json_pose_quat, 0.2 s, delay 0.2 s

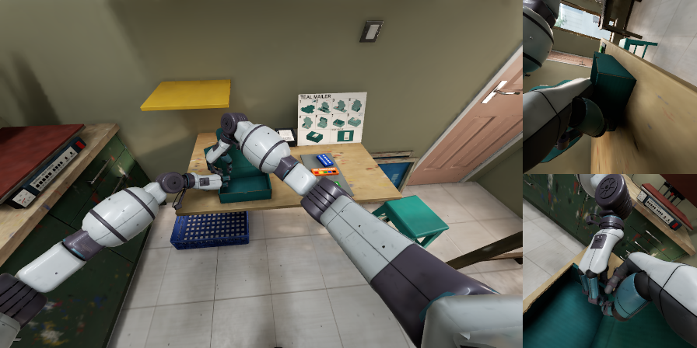R 752 130 894, 2 -15 -99, -12 98 -15, 18, tips 21 36 153, 30 74 153, 6 76 152. L 742 163 831, 68 -12 -72, 5 99 -12, 3, tips 20 -59 150, 30 -82 153, 5 -83 154. Base. Head -4 47. Camera 163 -7 1490, 68 -5 -73, -7 -100 0
{"right": {"position": [0.752, 0.130, 0.894], "rotation": [0.007, -0.061, 0.995, -0.076], "gripper": 0.018, "thumb": [0.021, 0.036, 0.153], "index": [0.030, 0.074, 0.153], "middle": [0.006, 0.076, 0.152]}, "left": {"position": [0.742, 0.163, 0.831], "rotation": [0.369, 0.003, 0.927, -0.065], "gripper": 0.003, "thumb": [0.020, -0.059, 0.150], "index": [0.030, -0.082, 0.153], "middle": [0.005, -0.083, 0.154]}, "base": [0.000, 0.000, 0.000], "head": [-0.074, 0.818]}

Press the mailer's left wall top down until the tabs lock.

{"right": {"position": [0.753, 0.129, 0.886], "rotation": [0.001, -0.061, 0.994, -0.088], "gripper": 0.031, "index": [0.031, 0.089, 0.156], "middle": [0.005, 0.087, 0.157]}, "left": {"position": [0.742, 0.163, 0.828], "rotation": [0.367, 0.006, 0.928, -0.065], "gripper": 0.002, "thumb": [0.020, -0.058, 0.150], "index": [0.030, -0.083, 0.153], "middle": [0.005, -0.084, 0.154]}}
